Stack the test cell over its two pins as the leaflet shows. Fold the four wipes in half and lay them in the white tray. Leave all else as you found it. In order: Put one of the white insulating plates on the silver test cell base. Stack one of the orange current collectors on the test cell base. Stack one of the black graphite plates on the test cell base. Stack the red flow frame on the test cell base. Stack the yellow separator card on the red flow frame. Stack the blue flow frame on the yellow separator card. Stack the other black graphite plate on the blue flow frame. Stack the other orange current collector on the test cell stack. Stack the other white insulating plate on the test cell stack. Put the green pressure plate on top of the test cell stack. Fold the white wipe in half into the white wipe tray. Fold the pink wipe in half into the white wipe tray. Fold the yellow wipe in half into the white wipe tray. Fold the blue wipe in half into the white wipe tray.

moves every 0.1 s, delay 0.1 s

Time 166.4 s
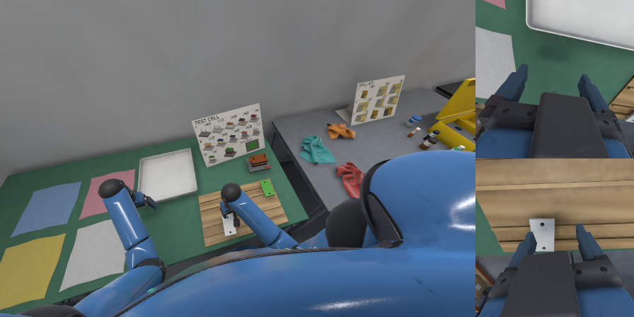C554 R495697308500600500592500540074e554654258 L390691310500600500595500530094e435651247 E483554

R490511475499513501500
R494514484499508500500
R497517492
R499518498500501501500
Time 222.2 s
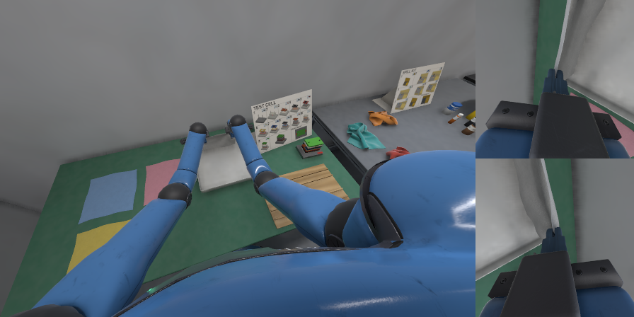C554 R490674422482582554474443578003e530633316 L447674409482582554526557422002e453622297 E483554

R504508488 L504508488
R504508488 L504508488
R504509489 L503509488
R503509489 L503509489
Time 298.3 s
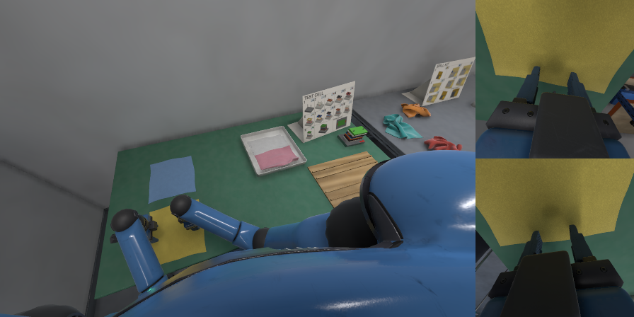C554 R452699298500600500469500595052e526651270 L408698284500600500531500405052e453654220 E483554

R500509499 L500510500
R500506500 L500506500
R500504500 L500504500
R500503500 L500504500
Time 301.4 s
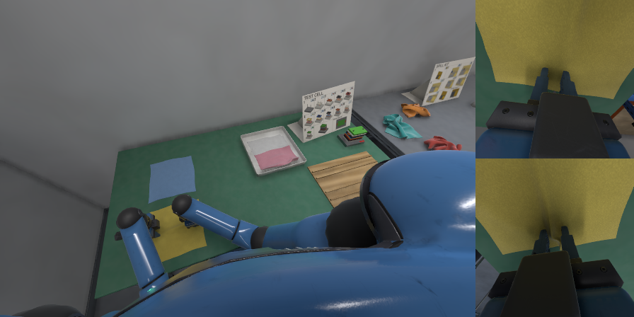C554 R451703301500600500469500595022e525650272 L407703288499600500531500405022e452654223 E483554

R499504504500500500497 L499503504500500500497
R499504504
R499503504500500500497 L498503503501500499497
L498503504
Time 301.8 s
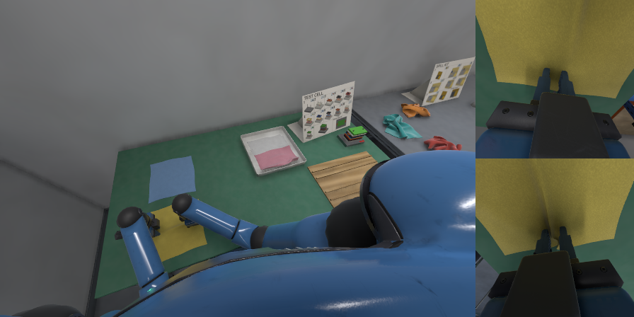C554 R451703302500600500469500595017e525650272 L407703289499600500531500405017e451654223 E483554

R499504504500500500496 L499503504500500500496
L498503504
R499504504501500500497 L498503504500500500497
R499504505
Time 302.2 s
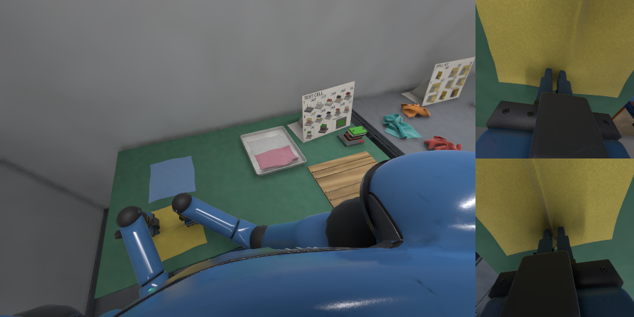C554 R451703302500600500469500595010e524650273 L407703289500600500532500405010e451654224 E483554

R499504504500500500495 L499503503500500500495
R499503504500500500495 L499503503500500500495
hold
hold
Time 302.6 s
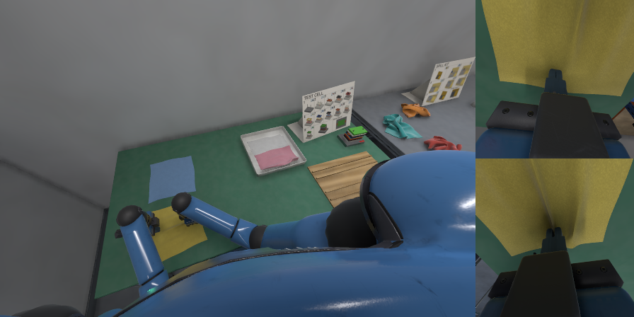C554 R450703302500600500469501595003e524650273 L407703290500600500532500405000e451654224 E483554

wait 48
L499502502
L499501502
L499497501
L500494500500500500511
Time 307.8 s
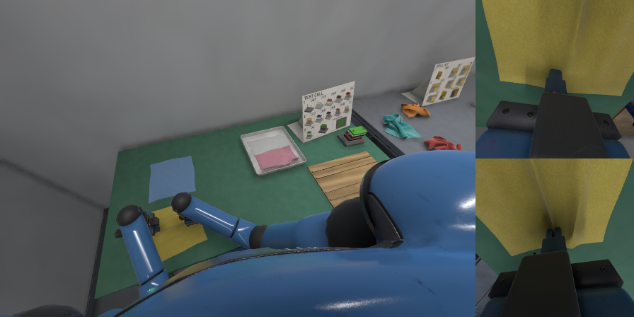C554 R450703302500600500469501595003e524650273 L407703290500600500532500405000e451654224 E483554

L500494499
L500495497500500500522
L501497496
L501499495500500500534
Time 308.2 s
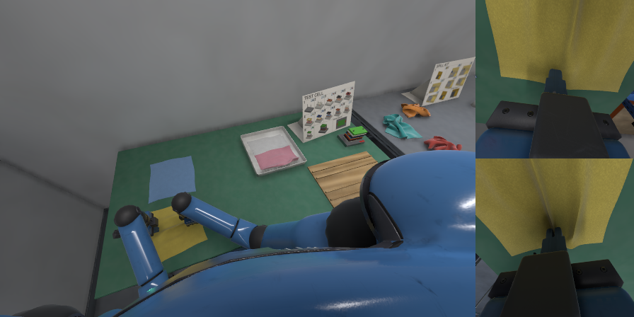C554 R451703302500600500469501595003e524650273 L407700289500600500532500405000e451654224 E483554

L500499495
L500498496500500500537
L501499496
L501500495500500500519
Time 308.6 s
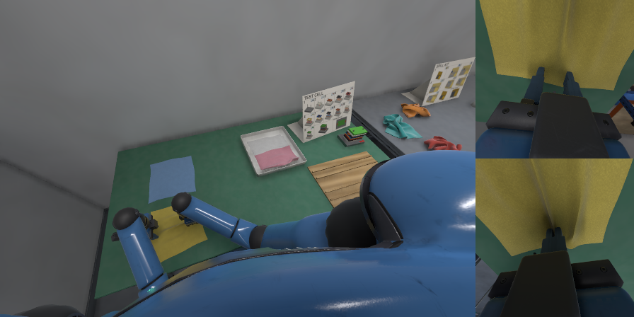C554 R451703302500600500469501595003e524650273 L407700286500600500532500405044e452654222 E483554

L501499495
L501499496500500500503
L500502497
L500504498
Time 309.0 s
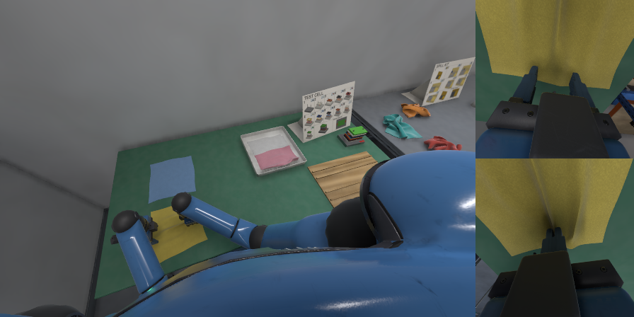C554 R451703302500600500469501595003e524650273 L408699284500600500532500405059e454654220 E483554

L500505500
L500506500
L499506501
L499505501
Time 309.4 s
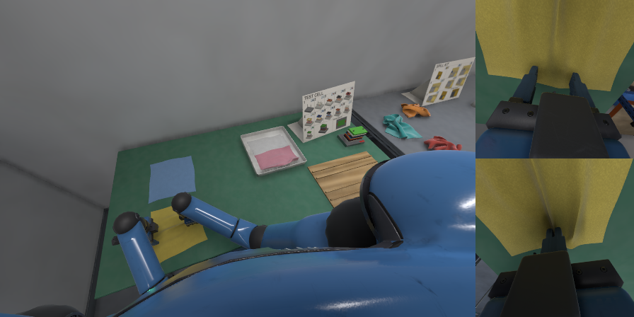C554 R451703302500600500469501595003e524650273 L408702284500600500532500405059e454654220 E483554

L500504501
L500504500
L500503500
hold
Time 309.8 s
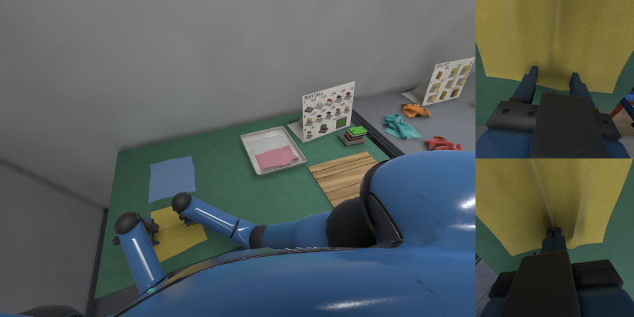C554 R450703302500600500469500595003e524650273 L408703284500600500532500405059e454654220 E483554

hold
L500503500500500500496
hold
hold
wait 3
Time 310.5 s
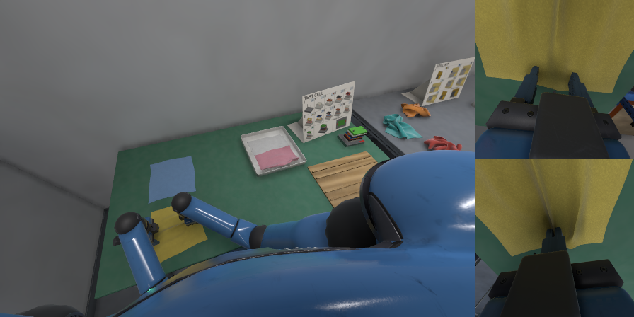C554 R450703302500600500469500595003e524650273 L408703284499600500532500405056e454654220 E483554

L500503501500500499497
hold
hold
hold
L499503501500501500497
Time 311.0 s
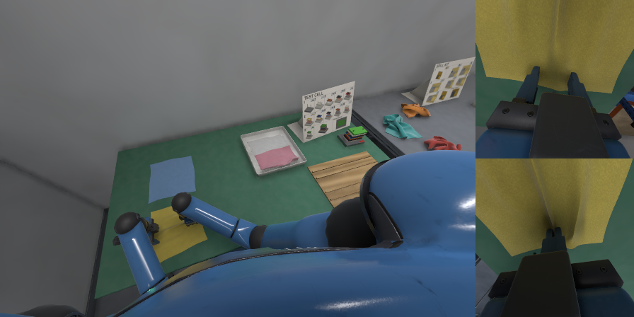C554 R450703303500600500469500595003e524650273 L408703284500600500532500405053e454654220 E483554

hold
L500503501500500500500
hold
L500503501500500500496
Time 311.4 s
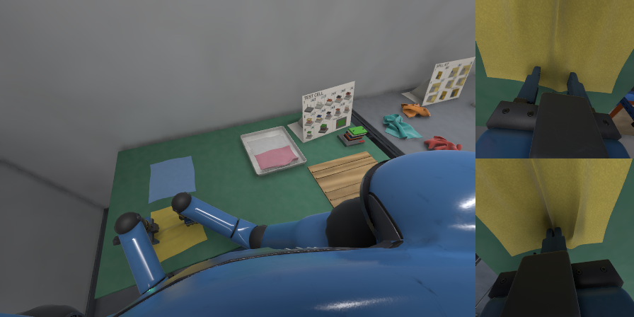C554 R450703303500600500469500595003e524650273 L408703284499600500531500405051e454654220 E483554

hold
hold
hold
L500503501500500499496
hold
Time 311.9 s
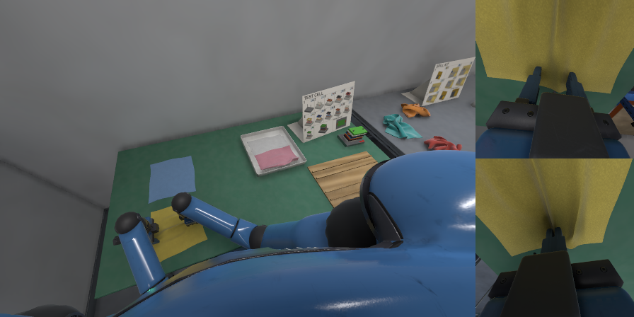C554 R450703303500600500469500595003e524650273 L408703284499600500531500405044e454654220 E483554

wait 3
R499500501500500500500 L499500501
hold
R500501501 L500501501
hold
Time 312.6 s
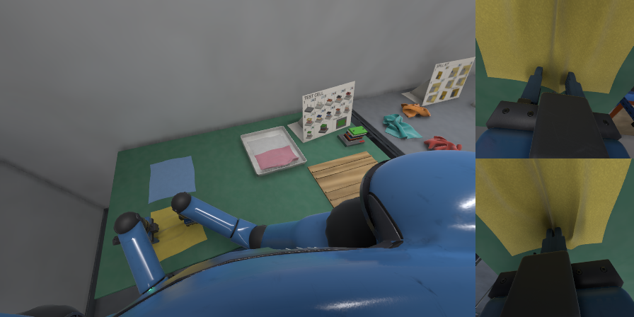C554 R450703302500600499469501595003e524650272 L408703284500600500531500405043e454654220 E483554

hold
hold
L500502500
L500504500500500500495
L500504501
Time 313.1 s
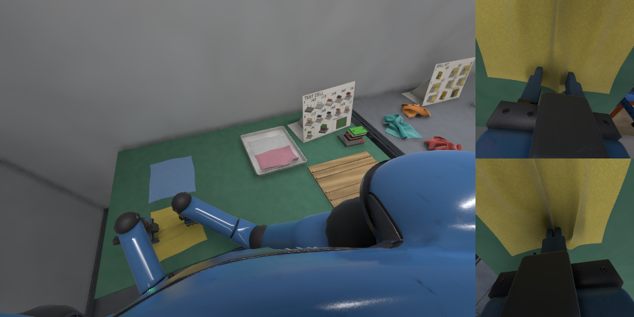C554 R450703302500600500469500595003e524650272 L408703284500600500531500405043e454654220 E483554

L500504502
L499504503500500500490
hold
L499504502
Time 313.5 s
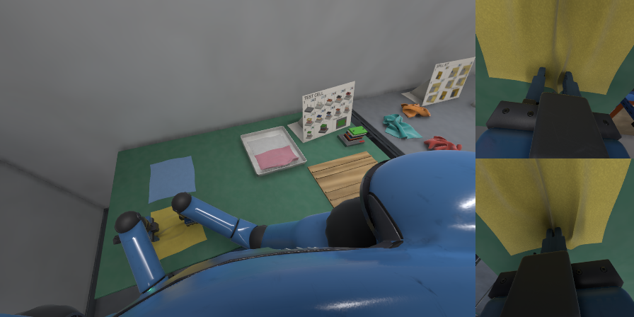C554 R450703302500600500469500595003e524650272 L407703284499600500531500405034e454654220 E483554

L499504503500500499497
L499504504
L499504503500500500496
L499504504
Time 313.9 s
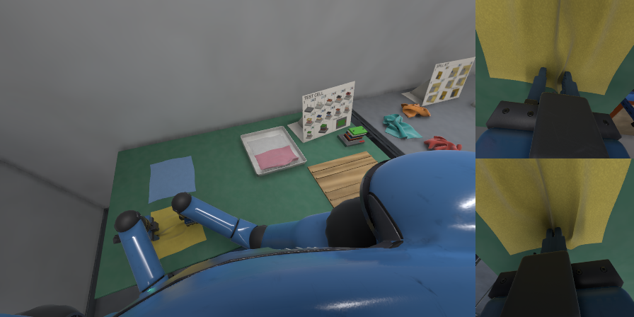C554 R450703303500600500469500595003e524650273 L407703285500600500531500405028e453654221 E483554

L499504503500500500497
L499504504
L499504504500500499497
hold
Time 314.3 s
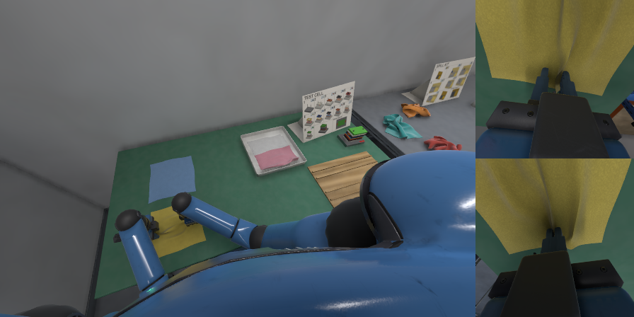C554 R450703303500600500469500595003e524650273 L407703286499600499532500405022e453654221 E483554

L499504504500500500497
hold
L499504504501500500497
L498504505
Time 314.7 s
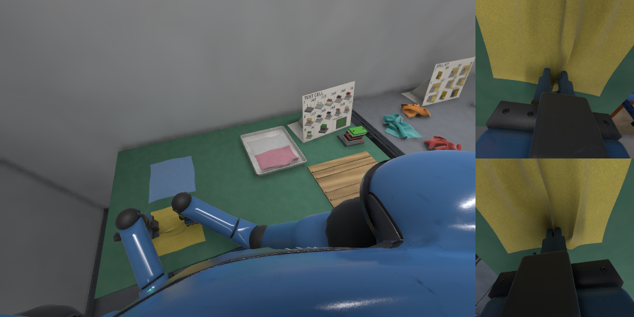C554 R450703303500600500469500595003e524650273 L407703287499600499532500405016e452654222 E483554

L498504504500501500497
L498504505
L498504505501500500495
L498504505
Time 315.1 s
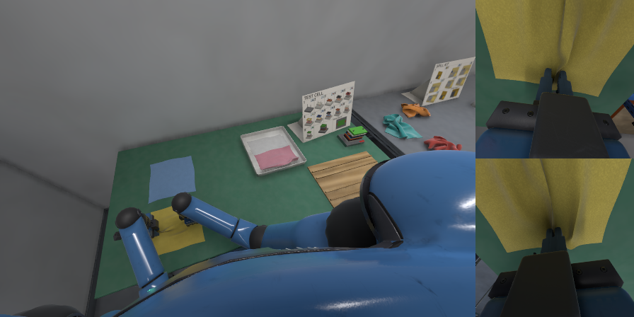C554 R450703303500600500469500595003e524650273 L406703288499600499531499405010e451654223 E483554

L498504505500500500495
L498504505500500500495
hold
hold
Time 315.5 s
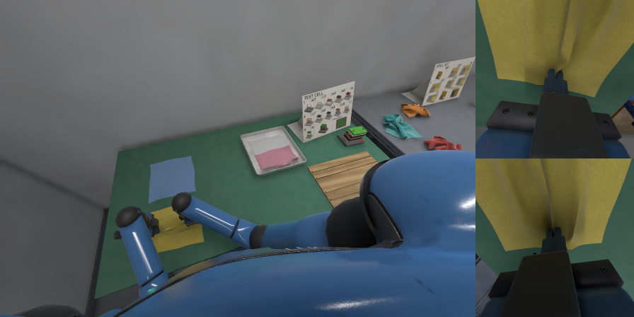C554 R450703303500600500469500595003e524650273 L406703288500600499532499405003e451654224 E483554

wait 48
L499503502
R499500501
R499497501 L499500502
R500495501 L499497502
R500491501 L499492502
R500488500 L500488501501500500500
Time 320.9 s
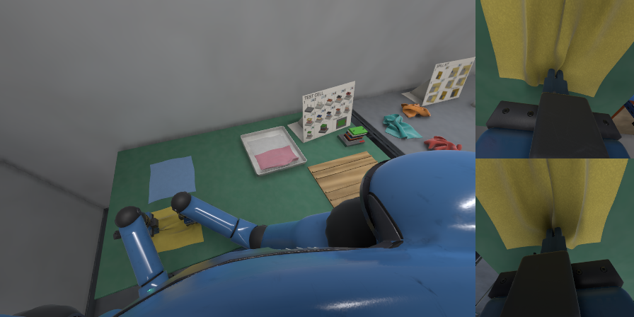C554 R451701302500600500469500595003e524650272 L406702288500600499532499405003e451654223 E483554

R500487499 L501486500
R500486500501500500500 L501486499
R499485501502500500500 L500486500501500500500
R499484502503500501500 L500485501502500500500
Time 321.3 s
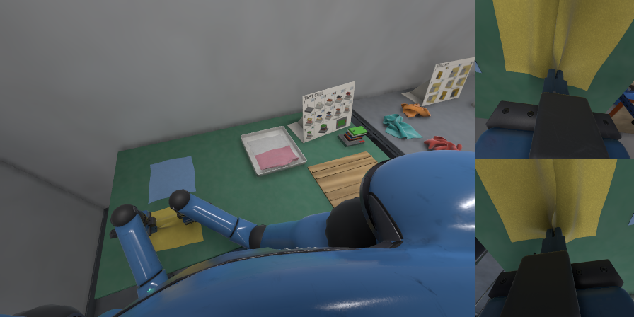C554 R450695303500600501469499595003e524650272 L406696288500600500532500405003e451654224 E483554

R500482502505500502500 L501482502505500501500
R501480503508500502500 L501480503507500502500
R503479504509500502500 L502479504508500503500
R504478505509500503500 L503478505509500503500
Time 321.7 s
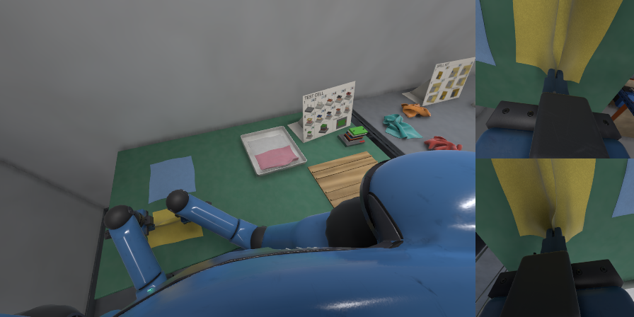C554 R451687304497599510469490595003e524650271 L407688289497600508532509406003e452654222 E483554

R507479508508500503500 L506479508509501503500
R511481512508500502500 L509480511508500503500
R515483515508500502500 L514481514508500502500
R518483517508500502500 L518482516508500502500
